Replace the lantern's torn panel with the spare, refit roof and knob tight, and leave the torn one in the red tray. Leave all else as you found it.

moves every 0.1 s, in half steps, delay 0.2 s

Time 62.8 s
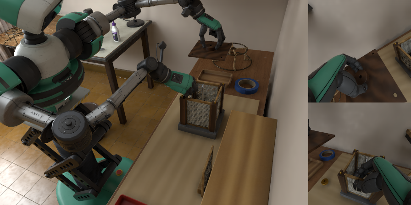C539 R521641441526585546590495457001t515539624i524555625m506555625r491540562l479540556e431614364 L550620486500600500406500534037t515479624i523427626m506427625r490457556l478458551e460586546

R497478500 Lt501487497i499506499m500506498
R499460498r499501497l500500498 Lt501486497m500507498
R500446500 Li499507499
R500428500 Lt501485497
R500416500r500501499l500501499
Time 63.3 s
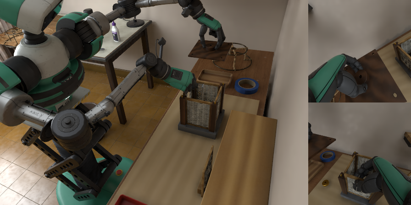C539 R521636440527585546590495457001t515539624i524555625m506555625r490540558l479541553e432612364 L550620486500600500406500534037t515479624i524427626m506427625r490457556l478458551e460586546

R498412501
R498412501e507462509 Lt501486497
R497412500r500502499e507462509
R499412498e507460512
R499412498499500498500
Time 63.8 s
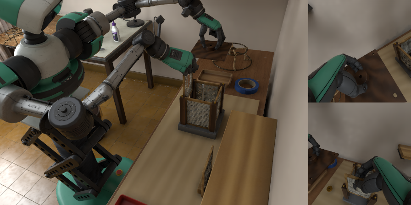C539 R521615441527585546590495457001t515539624i524555625m506555625r490541557l478542551e434602365 L550620486500600500406500534037t515479624i524427626m506427625r490457556l478458551e460586546

R494416492
R478440466496502495500
R463464435495502491500
R449488410494502489500
R443502399493502488500e450528407
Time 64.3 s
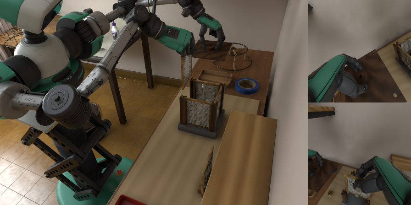C539 R519597437529585545590493456001t515539624i524555625m506555625r490543556l478542551e435593365 L550620487500600500406500534037t515479624i524427626m506427625r490457556l478458551e460586546

R439510398493504488500
R441514399493504488500
R443520399493502488500
R449528400493502488500
R453538399493502488500
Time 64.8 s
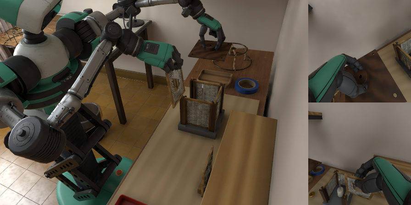C539 R505597412539583539587480454001t515539624i524555625m506555625r490543556l478542551e421598343 L550620486500600500406500534037t515479624i524427626m506427625r490457556l478458551e460585546

R455544401493504491500
R457548401493504491500
R460550404493502488500
R460554404493502488500
R460552404493502488500
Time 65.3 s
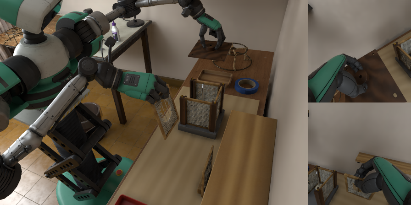C539 R494607386549581533583469454001t515539624i524555625m506555625r490543556l478542551e397606325 L550620486500600500406500534037t515479624i524427626m506427625r490457556l478458551e460585546

R460552404494504489500
R461552406494504489500
R461552406494504489500
R462548410493502488500t502513496
R472536433
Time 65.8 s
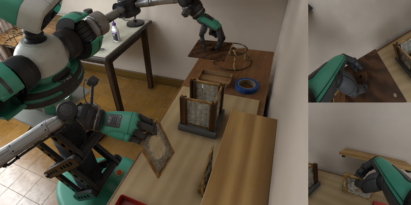C539 R485621362558577527578457454001t515539624i524555625m506555625r490543556l478542551e367607318 L550620486500600500406500534037t515479624i524427626m506427625r490457556l478458551e460585546

R483522460496502495500
R491512476
R492510481499502498500
R491510479499500498500
R491510479498500497500
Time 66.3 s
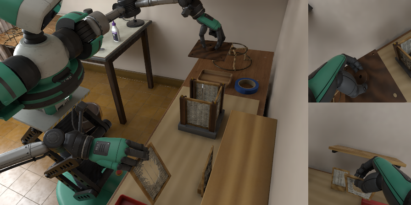C539 R479628349562575523575452454001t515539625i524555625m506555625r490543556l478542551e352603319 L550620486500600500406500534037t515479624i524427626m506427625r490457556l478458551e460585546

R491512479
R492512481499500496500e484510505
R491512479e481522508
R490514477500502497500e479530509
R489512473498502497500e480530511
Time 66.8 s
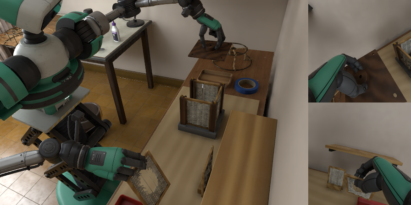C539 R478630344564573522573449455001t515539625i524556625m507555625r490543556l478542551e348602319 L550620486500600500406500534037t515479624i524427626m506427625r490457556l478458551e460585546

R489514473498502497500e479530512
R488514472498502497500e479526512
R488512472499502496500e480526513
R488514472498500497500e482522512
R489514470496500495500
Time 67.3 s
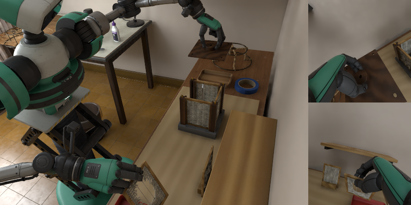C539 R475634337566572520572447455001t515539625i524556625m507555625r490543556l478542551e342609322 L550620486500600500406500534037t515479624i524427626m506427625r490457556l478458551e460586546

R482526455495502494500e475532520
R474534439497502492500e468544528
R474532441497502492500e473540527
R481522456498502494500e482528519
R491510476
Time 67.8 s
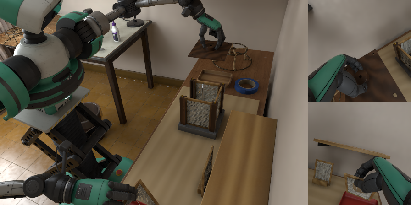C539 R470640326570569518569442456001t515539625i524556625m507555625r490543556l478542551e336616326 L550620486500600500406500534037t515479624i524427626m506427625r490457556l478458551e460585546

hold
hold
hold
hold
R500514500
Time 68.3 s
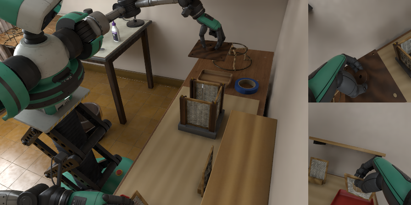C539 R469642322571568517567441456001t515539625i524556625m507555625r490543556l478542551e334619329 L550620486500600500406500534037t515479624i524427626m506427625r490457556l478458551e460586546

R502530499e503534513 Lt501487497m500506499
R500548497499502498500
R499558498
R488560504500502500500e494542528
R477554513502500503500e485532530
R471550518e476526531
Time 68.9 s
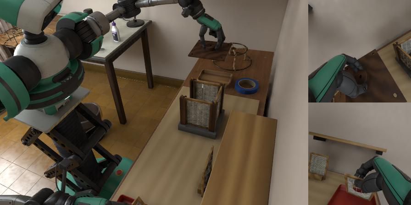C539 R469651321572568516567440456001t515539625i524556625m507555625r490543556l478542551e335627332 L550620486500600500406500534037t515479624i524427626m506426625r490457556l478458551e460586546

R469546519502500503500e477520529 Li499506498
R475544517502500503500e481516525 Lt500488498
R480540513504500505500
R483538511t504515495i500498499 Lt501484497i499508499m500508498
R483540511504500505500 Lt501482496i499509499
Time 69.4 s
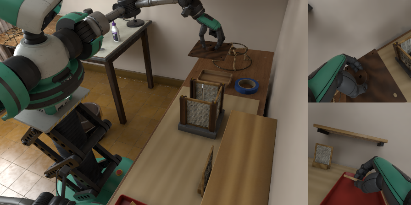C539 R462663325570569517568442455003t514537625i523553625m507557625r490543556l478542551e330634340 L550620486500600500406500534037t515479624i524427625m506426625r490457556l478458551e460586546

R486538508
R491534507502500506500t504513496i500499500m499491497 Lt501483496
R494522505t501505499m499495498 Lt502485497i499507499
R498510501502498503500t499500500i500501500m499497499 Lt502487497m499507498
Rt500500499i500502500m499498499 Lt501488497i499506498m499506498
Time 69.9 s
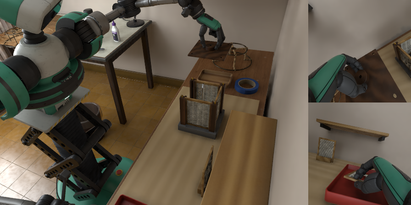C539 R459672328569570518569444454007t513535625i524552624m508563628r490543556l478542551e328636343 L550620486500600500406500534036t515478624i524428626m507426625r490457556l478458551e460585546

Rt501500499i500503500m500499498 Lt501489498i499506499
R500498500t501500499i500503500m500500499
Rt501496500i500506501m500504499r500499501l500499501 Lt501484497i499508499m500507498
Rt502495499i500508501m499505499r500497503l500498504 Lt501482496
Rt502497499i500507501m499503499r500498506l500499503 Li499509498m500509498
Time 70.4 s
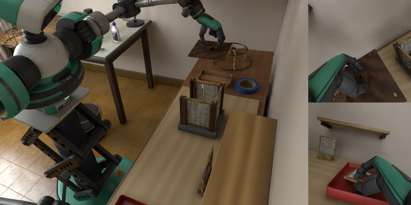C539 R459674328568571519570445454012t512532625i523555624m508563627r490543556l478542551e328635342 L550620486500600500406500534037t516479624i524427626m506427625r490457556l478458551e460585546

Rt502500499m499499499r500499504l501498503 Lt501483496m500508498
Rt501501500i500502500m500497500r500500503l501499504 Lt501484497
Rr500500502 Lt501485497i499508499
Rm500499500r500500502l500501503 Lt500485497m500507498
R494494502r500500502l500500502 Lt500486497i499507498
